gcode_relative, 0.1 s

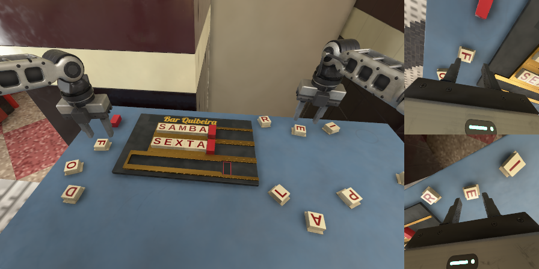R 586 -337 66, 0 0 -100, -28 -96 0, 48. L 517 305 66, 0 0 -100, 7 -100 0, 48. Base. Head 0 46. Camera 121 0 468, 70 0 -72, 0 -100 0

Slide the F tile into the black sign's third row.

T2 G91 G1 X0.2 Y2.8 Z0.1 A-0.1 B0.0 C-0.6 S48.2
